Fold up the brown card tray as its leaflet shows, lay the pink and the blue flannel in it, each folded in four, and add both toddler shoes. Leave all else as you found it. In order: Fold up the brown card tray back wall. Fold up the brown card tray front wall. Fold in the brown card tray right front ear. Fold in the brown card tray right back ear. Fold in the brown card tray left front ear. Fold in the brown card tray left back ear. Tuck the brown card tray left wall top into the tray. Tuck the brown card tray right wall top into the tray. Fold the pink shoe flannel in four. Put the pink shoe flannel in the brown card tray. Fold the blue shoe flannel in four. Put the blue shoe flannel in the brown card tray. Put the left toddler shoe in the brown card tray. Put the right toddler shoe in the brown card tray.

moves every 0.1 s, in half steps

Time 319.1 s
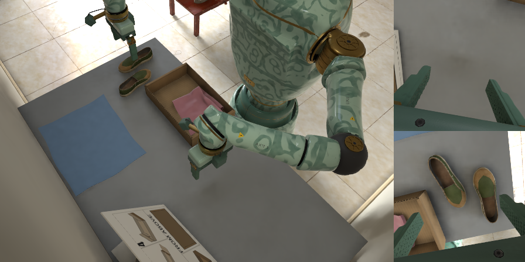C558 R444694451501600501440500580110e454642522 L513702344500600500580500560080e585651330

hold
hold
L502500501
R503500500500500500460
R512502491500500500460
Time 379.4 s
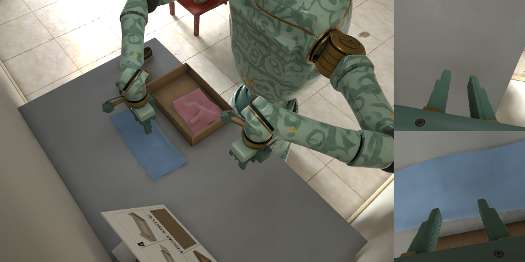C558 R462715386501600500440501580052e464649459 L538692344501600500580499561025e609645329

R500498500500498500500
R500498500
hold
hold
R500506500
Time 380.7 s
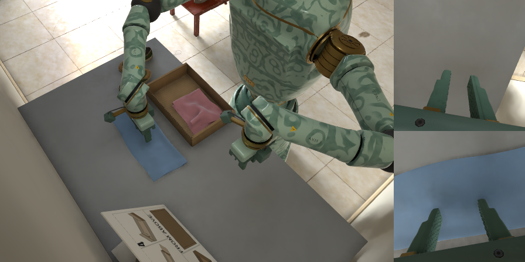C558 R460728386500600500441500581052e465656456 L538692344501600500580499561025e609645329

R499518502
R500508500
hold
hold
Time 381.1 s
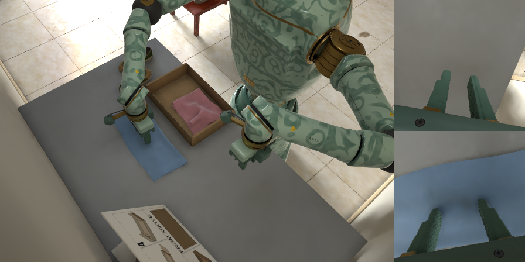C558 R460730386500600500441500581052e466658456 L538692344501600500580499561025e609645329

hold
R500502503
R500510503499502502500
R502512501
R502510501
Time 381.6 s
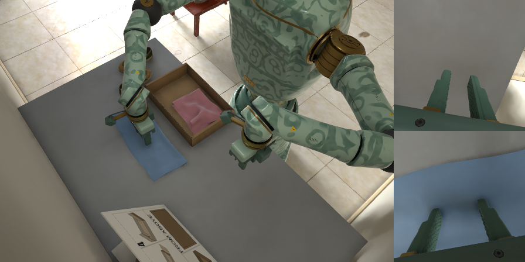C558 R460732386499600500442500581052e465659456 L538692344501600500580499561025e609645329

R502506501
R502506501
hold
hold
hold
R502504501
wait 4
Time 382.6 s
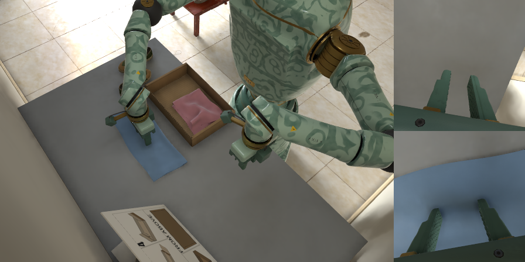C558 R460732386499600500442499581052e466659456 L538692344501600500580499561025e609645329

R502504501498500499497
hold
R502506501500500500497
hold
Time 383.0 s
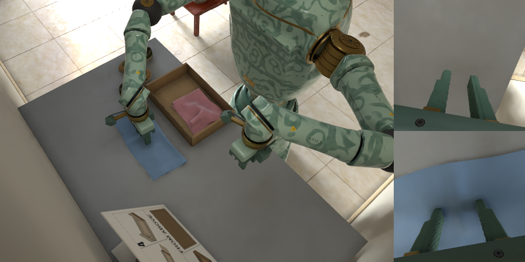C558 R460732386499600500442500581047e466659456 L538692344501600500580499561025e609645329

R502504501498500499497
hold
R500504500500500497497
hold
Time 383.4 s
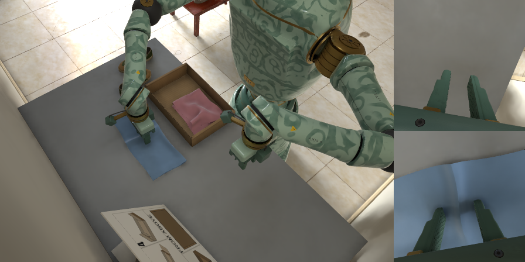C558 R460732386499600500442500581042e465659456 L538692344501600500580499561025e609645329

R502506501500500500497
R502506501
R502504501500500500497
hold
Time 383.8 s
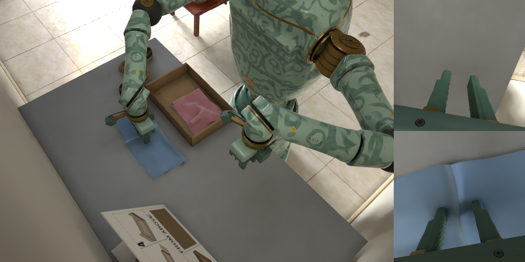C558 R460732386499600500442499581037e466659456 L538692344501600500580499561025e609645329

R503504500498500499497
hold
R502506501500500500497
hold
